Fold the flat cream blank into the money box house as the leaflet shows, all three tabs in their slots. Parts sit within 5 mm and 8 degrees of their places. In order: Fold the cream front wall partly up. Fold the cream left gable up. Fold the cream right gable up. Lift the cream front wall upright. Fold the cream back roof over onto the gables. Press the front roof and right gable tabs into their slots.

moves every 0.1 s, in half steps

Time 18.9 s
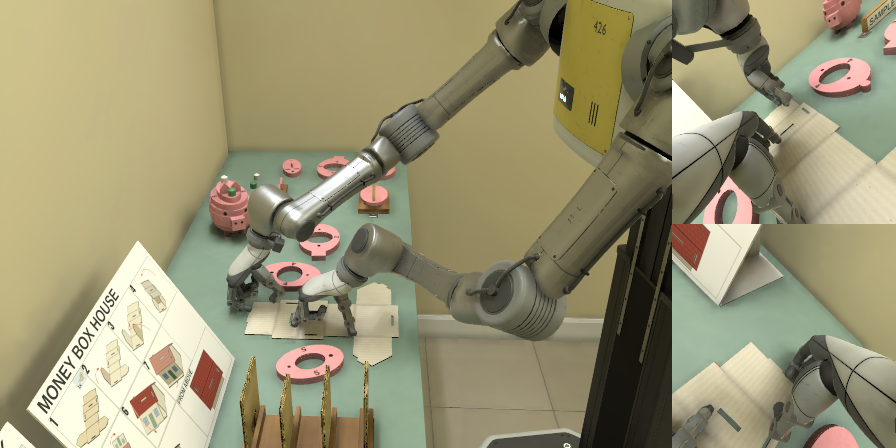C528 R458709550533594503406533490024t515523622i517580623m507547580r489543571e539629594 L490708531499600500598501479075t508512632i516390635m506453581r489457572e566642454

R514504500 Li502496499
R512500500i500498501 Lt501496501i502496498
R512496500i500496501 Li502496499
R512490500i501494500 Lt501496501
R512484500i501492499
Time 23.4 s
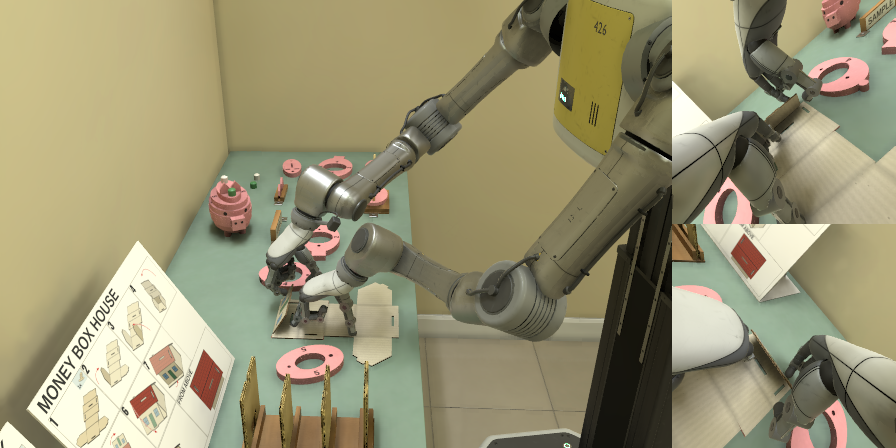C528 R477700554522597507407523471025t515523622i516581624m507547580r489543571e556633616 L491708531500600500598500478074t509510632i517387634m506453581r489457572e565642454

Ri501494498 Li500491496
R502504498
hold
Ri500498500
Ri500499500
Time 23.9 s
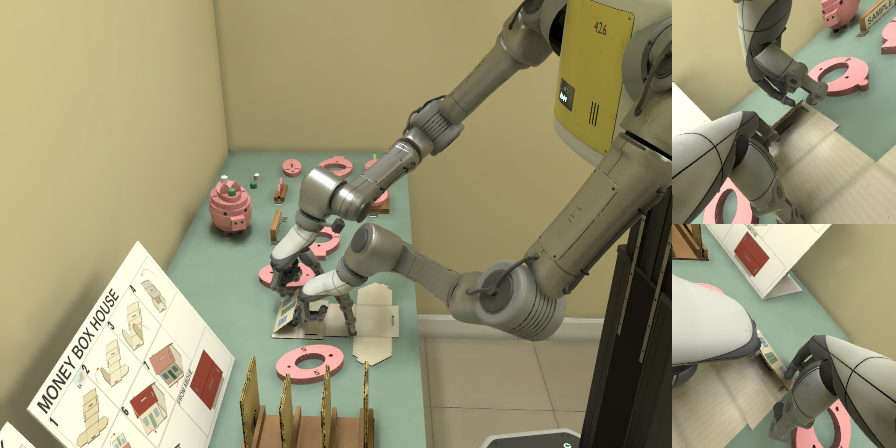C528 R479702554522597507407523471022t515523622i517576622m507547580r489543571e557634616 L491708531500600500598500478074t509510632i516387634m506453581r489457572e565642454

R498496500i500500501 Lt501492503i500498499
R480482503 Lt501490502i500505501
R467462508500498500500i500501501 Lt502487501i500509501
R488448520499492504500 Lt502485501i500511501
R530444528497484508500i500501500 L503516494t503483502i501512501
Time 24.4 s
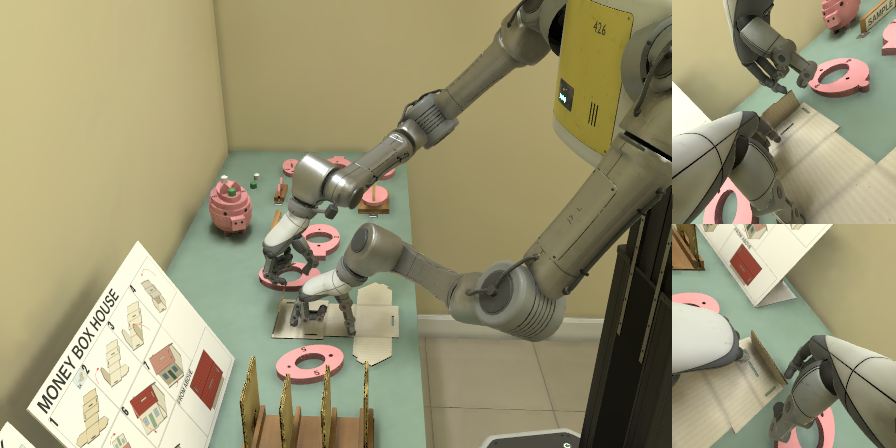C528 R477694556520598507408522468023t515523622i517577624m507547580r489543571e554631618 L491708531500600500598500478072t509509633i516388633m506453581r489457572e565642454

R572462529496476513500 L511490489500502500500i500516502
R597484518494472515500i500501500 L520464483501508504500t502486501i500519500
R606510492492472513500 L519458479503520508500t502491498i500515496
R607526470491476511500e574516527 L517466478505528507500t502492494i500510492e493486434
R603538456493480511500 L517480474505534507500t502491491i500509490e491480433
